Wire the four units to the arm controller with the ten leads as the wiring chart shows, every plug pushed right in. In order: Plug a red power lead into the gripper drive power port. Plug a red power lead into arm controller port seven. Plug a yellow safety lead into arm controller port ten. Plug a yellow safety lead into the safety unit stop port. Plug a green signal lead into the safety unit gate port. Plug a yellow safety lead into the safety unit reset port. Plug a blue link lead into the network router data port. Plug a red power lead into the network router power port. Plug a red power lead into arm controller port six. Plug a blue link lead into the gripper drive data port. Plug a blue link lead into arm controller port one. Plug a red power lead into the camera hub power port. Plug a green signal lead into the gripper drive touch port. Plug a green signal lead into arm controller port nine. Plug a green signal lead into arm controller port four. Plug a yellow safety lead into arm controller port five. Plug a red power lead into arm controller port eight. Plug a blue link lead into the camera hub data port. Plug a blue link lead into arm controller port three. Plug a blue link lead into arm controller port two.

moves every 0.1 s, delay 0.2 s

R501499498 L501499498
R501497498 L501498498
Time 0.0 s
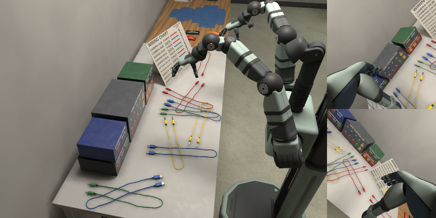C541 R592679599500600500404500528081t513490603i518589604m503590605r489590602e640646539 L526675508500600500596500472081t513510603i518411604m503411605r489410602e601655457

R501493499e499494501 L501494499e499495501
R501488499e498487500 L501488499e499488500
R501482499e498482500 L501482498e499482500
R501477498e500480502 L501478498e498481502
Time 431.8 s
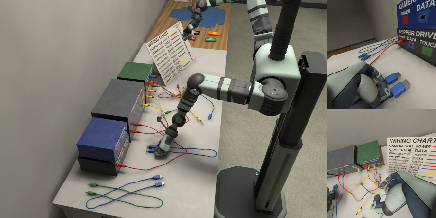C541 R535683607493552415444568547015t514520591i514559591m505536562r492534556e610613600 L489770478443582505508500600000t515471590i516456592m505463560r492466553e538674487

L501484499m500500497r500500498
L501482498t501494497r500500498
L500484498t501493497i501507496m500500497r500500498
L500488499r500499498
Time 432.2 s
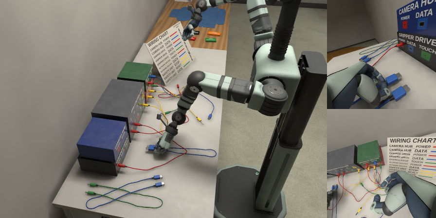C541 R535683607493552415444568547015t514520591i514559591m505536562r492534556e610613600 L489766478443582505508500600000t514471591i516457592m505463557r492466551e538670486

L501494499m500499498r500499498
L501498499t501492496i502507495
Lm500499499r500499499
Li502508495r500499499
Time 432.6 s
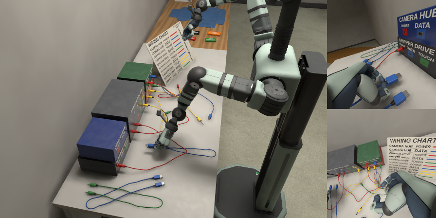C541 R535683607493552415444568547015t514520591i514559591m505536562r492534556e610613600 L489761478443582505508500600000t514471591i516457592m505463554r492465549e538665486

L501499499t501491496
L500496498r500499499
L499492496
L495488490500502501500i502509494
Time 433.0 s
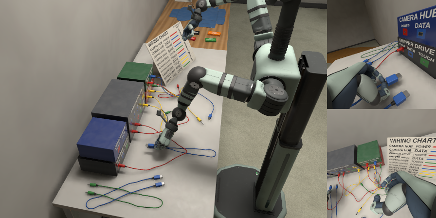C541 R535683607493552415444568547015t514520591i514559591m505536562r492534556e610613600 L489760477443582505508500600000t514471591i516457592m505462553r492464547e538665485

L489486483500504501500t501490495
L484492475500505501500
L481500471501505501500
L480508471501505501500
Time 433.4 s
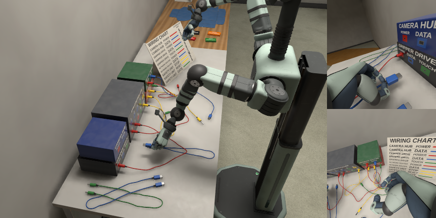C541 R535683607493552415444568547015t514520591i514559591m505536562r492534556e610613600 L485755472442581507512500599000t514471591i516457592m505462553r492463547e537661482

L480514474500505502500
L482514483i502510493
L483511492500502501500t502489494
L484507498
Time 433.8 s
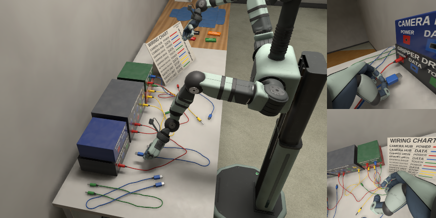C541 R535683607493552415444568547015t514520591i514559591m505536562r492534556e610613600 L476760461441580511519500598000t514470591i516457592m505462553r492463547e534663473

L485504501i502511492
L489502502
L494501501
L498500500
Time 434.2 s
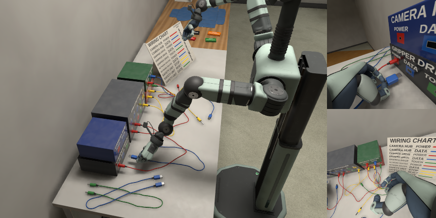C541 R535683607493552415444568547015t514520591i514559591m505536562r492534556e610613600 L469763461441580512521500598000t514471591i516457592m505462553r492463547e534668472

hold
hold
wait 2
L497499500502498498500
L493498501504497496500
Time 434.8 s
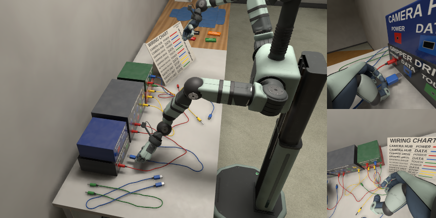C541 R535683607493552415444568547015t514520591i514559591m505536562r492534556e610613600 L467763461441580512521500598000t514471591i516457592m505462553r492463547e534670473

L492498501504497496500
L492499501504497497500
L493499501
L494499500
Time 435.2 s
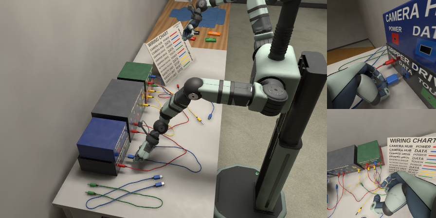C541 R535683607493552415444568547015t514520591i514559591m505536562r492534556e610613600 L465763462444582514517495598000t514471591i516457592m505462553r492463547e533669472

L496499500
L497499500
hold
hold
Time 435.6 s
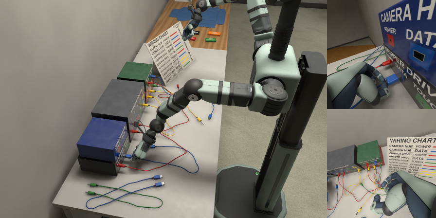C541 R535683607493552415444568547015t514520591i514559591m505536562r492534556e610613600 L462763462445582514515493599000t514471591i516457592m505462553r492463547e533671472

hold
L497499500t502483490i503515488r500501501
L495499501t504478485i505520482
L494498502
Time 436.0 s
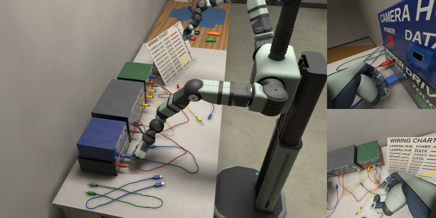C541 R535683607493552415444568547015t514520591i514559591m505536562r492534556e610613600 L462763462445582514515493599000t514470591i516457592m505462553r492463547e533671472

L493498502t504477485
L491497502r500499499
L490497503
L489498503
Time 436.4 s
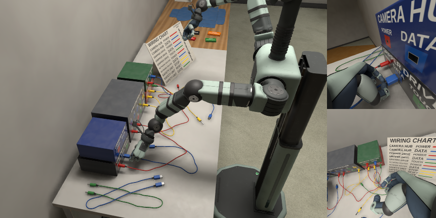C541 R536683607493552415444568547015t514520591i514559591m505536562r492534556e610613600 L460763463445583514515493599000t513470591i516456593m505462553r492464548e533672472

L490499503
L492498503
hold
hold
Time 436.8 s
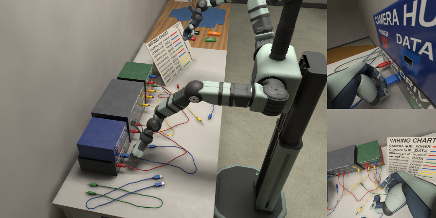C541 R536683607493552415444568547015t514520591i514559591m505536562r492534556e610613600 L459763463446583514515494599000t512470591i516456593m505462553r492463547e534674473

hold
L497498501
L501498499
L501499499t504484491i503514488m500500502r500501502
Lt503497498i501499496m500501503r500501504
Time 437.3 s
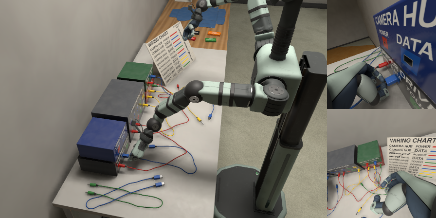C541 R536683607493552415444568547015t514520591i514559591m505536562r492534556e610613600 L459762463445582514515493599000t512470591i516456593m505462553r492463547e534674473

Lt502508500i499487498m500501508r500503506
Lt502511501i498486499m500500506r500502506
Lt501511502i498488501m500500505
Lt501508500i499495500m500500503r500500503
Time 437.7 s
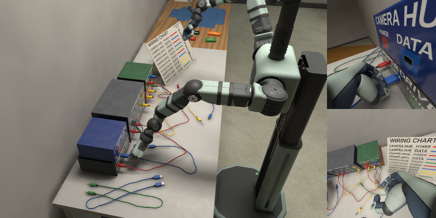C541 R535683607493552415444569547015t514520591i514559591m505536562r492534556e610613600 L459762463445582514516493599000t514470590i516453590m505463557r492465551e533672472

Lt500502499i500499500
L502499499
L505496499t500498500
L508492498t500499500
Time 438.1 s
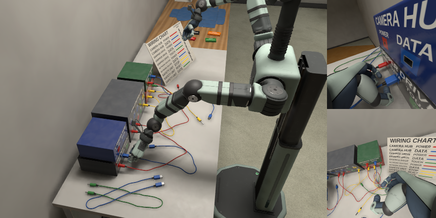C541 R535683607493552415444568547015t514520591i514559591m505536562r492534556e610613600 L459762463445582514516493599017t515481591i514441591m505463562r492466555e533672472

L512486496
L516480495
L518475496500499500500
L518473497500498500500
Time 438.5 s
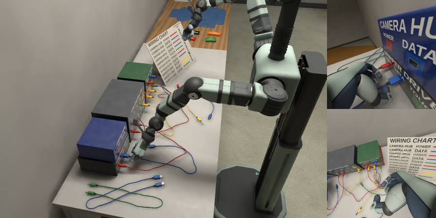C541 R535683607493552415444568547015t514520591i514559591m505536562r492534556e610613600 L463758462445582514516493599015t515480591i514442591m505463563r492466556e534664470

L518470500499496500500
L519468504498494500500
L522470509498492500500
L525473512497491500500
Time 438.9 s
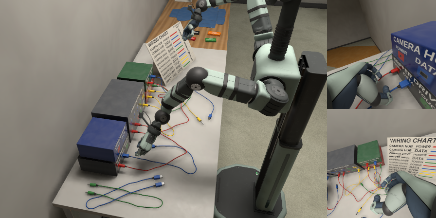C541 R535683607493552415444568547015t514520591i514559591m505536562r492534556e610613600 L470747462444582512512494599015t514480591i514442591m505463563r492466556e536654469

L525478512497491501500
L523483511497491501500
L516489507498493500500
L509494503499496500500
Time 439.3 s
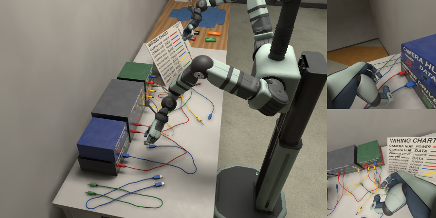C541 R535683607493552415444568547015t514520591i514559591m505536562r492534556e610613600 L480735467443582502500498600015t514480591i514442591m505463563r492466556e540645474

L504498500
L502500499500499500500
hold
hold
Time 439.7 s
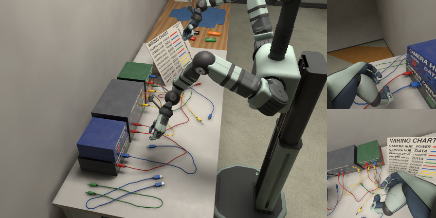C541 R535683607493552415444568547015t514520591i514559591m505536562r492534556e610613600 L485732469442582496493500600015t514480591i514442591m505463563r492466556e541643478

B500499500
B500492500
B501479500
B501466500
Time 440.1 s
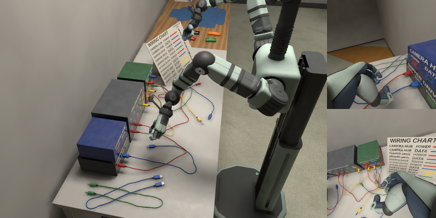C541 R535683607493552415444568547015t514520591i514559591m505536562r492534556e610613600 L485732469442582496492500600015t514480591i514442591m505463563r492466556e541644478

B501458500
B501455500
B501459499
B501467500
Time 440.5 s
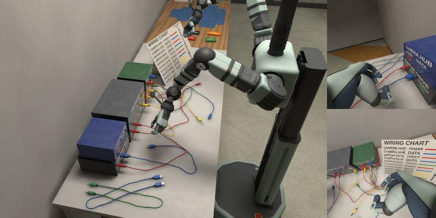C541 R538683620493553415444568547015t514520591i514559591m505536562r492534556e612613614 L487733481443582496492500600015t514480591i514442591m505463563r492466556e544644491

B501481500
hold
hold
hold
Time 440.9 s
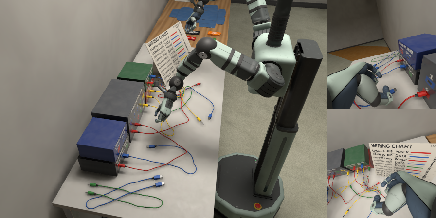C541 R541683636493552415444569547015t514520591i514559591m505536562r492534556e615613627 L490732498442582495492500600015t514480591i514442591m505463563r492466556e546644505

hold
hold
hold
hold
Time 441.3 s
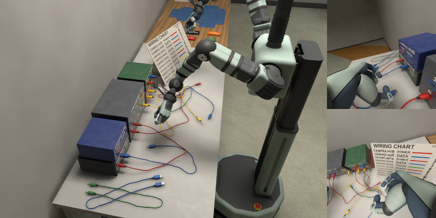C541 R540682633493553415444568547015t514520591i514559591m505536562r492534556e615613627 L490733495443582496492500600015t514480591i514442591m505463563r492466556e546644505

hold
hold
hold
L501505500
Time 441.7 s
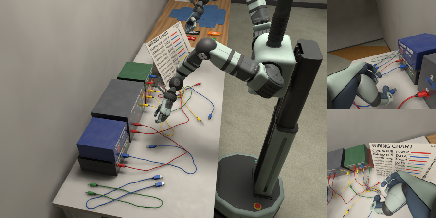C541 R541683635493552415444569547015t514520591i514559591m505536562r492534556e615613628 L490732497442582496492500600015t514480591i514442591m505463563r492466556e546644505

L501513500
L501523499
L501532499
L502535499
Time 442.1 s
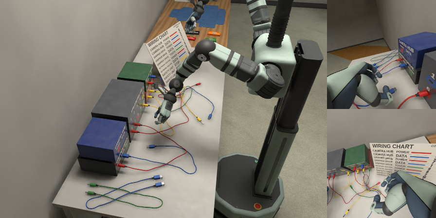C541 R541683635493552415444568547015t514520591i514559591m505536562r492534556e615613628 L490735496443582496492500600015t514480591i514442591m505463563r492466556e546646506

L502532499
L501523499
L502514499
L502506499
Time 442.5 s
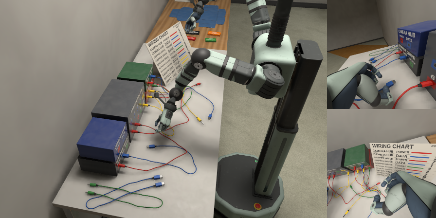C541 R541683635493552415444568547015t514520591i514559591m505536562r492534556e615613628 L490751496443582495492500600015t514480591i514442591m505463563r492466556e542660509

hold
hold
L500505494500500498500t500499500i500501500
L500512487500499497500t500498499i500502499
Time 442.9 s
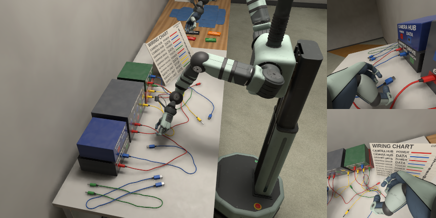C541 R541683635493552415444568547015t514520591i514559591m505536562r492534556e615613628 L490754496442582496492500600015t514480591i514442591m505463563r492466556e542661509

L500519481501498495500t500493498i501506498m500500498r500500498
L499523478501498495500t500499500i500501500m499500500r500499500
L500524483500499496500t500495499i500504499m500500499r500500499
L501522489500500497500t500502501i499498502m500500501r500500501
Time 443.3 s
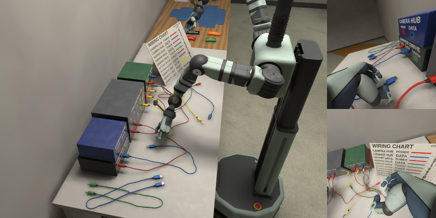C541 R541683635493552415444568547015t514520591i514559591m505536562r492534556e615613628 L490759492446584495491500600011t515477590i515444590m505463562r492466555e541664507

L501518495
L501514498
L501510500i500499500
L501505499t500501500
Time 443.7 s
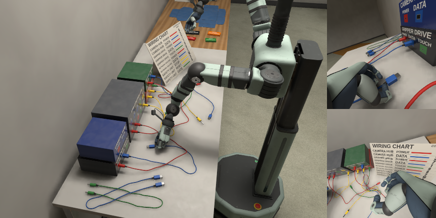C541 R541683635493552415444568547015t514520591i514559591m505536562r492534556e615613628 L490770487450587495490500599011t514477590i514444592m505463562r492466555e540674505

L501502499
hold
Li500499500
Lt499501501
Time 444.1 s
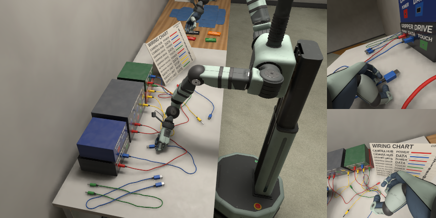C541 R541683635493552415444568547015t514520591i514559591m505536562r492534556e615613628 L490772487450587495490500599012t515478590i515444591m505463562r492466555e540675505

hold
L501500499
Lt500499501i500501501
Lt500496500i500505500
hold
Lt500496500i501505500
Li501505500
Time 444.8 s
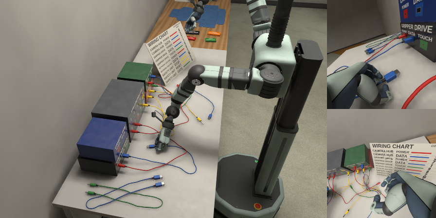C541 R541683635493552415444568547015t514520591i514559591m505536562r492534556e615613628 L490772487450587495490500599009t515476590i515446592m505463562r492466555e540675505

Li500505500
Lt499498500i500505500
Lt499498500i500505500
Lt499497500i500505500
